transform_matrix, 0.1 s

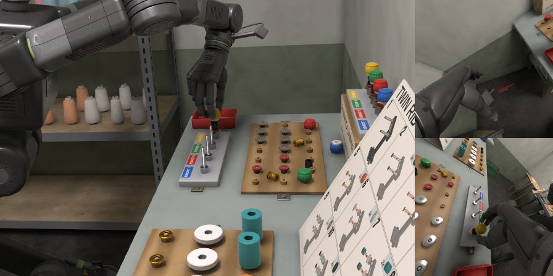R 486 -141 83, -2 -2 -100, -57 -82 3, 31, tips 15 23 125, 24 70 125, 6 70 125, -10 40 66, -22 39 59. L 468 253 196, 0 0 -100, -100 0 0, 96, tips 15 12 123, 21 -106 124, 4 -106 125, -13 -107 122, -28 -104 102. Base. Camera 363 -1309 508, 8 92 -39, 99 -12 -7
right matrix: 0.820 -0.571 -0.020 0.486 -0.572 -0.820 -0.024 -0.141 -0.003 0.031 -1.000 0.083; gripper: 0.031; thumb: 0.015 0.023 0.125; index: 0.024 0.070 0.125; middle: 0.006 0.070 0.125; ring: -0.010 0.040 0.066; little: -0.022 0.039 0.059
left matrix: 0.001 -1.000 -0.003 0.468 -1.000 -0.001 -0.002 0.253 0.002 0.003 -1.000 0.196; gripper: 0.096; thumb: 0.015 0.012 0.123; index: 0.021 -0.106 0.124; middle: 0.004 -0.106 0.125; ring: -0.013 -0.107 0.122; little: -0.028 -0.104 0.102
base: 0.000 0.000 0.000

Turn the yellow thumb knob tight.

right matrix: 0.996 -0.085 0.002 0.486 -0.085 -0.996 -0.033 -0.141 0.005 0.033 -0.999 0.083; thumb: 0.015 0.024 0.125; index: 0.024 0.069 0.125; little: -0.021 0.039 0.059
left matrix: 0.001 -1.000 -0.003 0.468 -1.000 -0.001 -0.001 0.253 0.001 0.003 -1.000 0.196
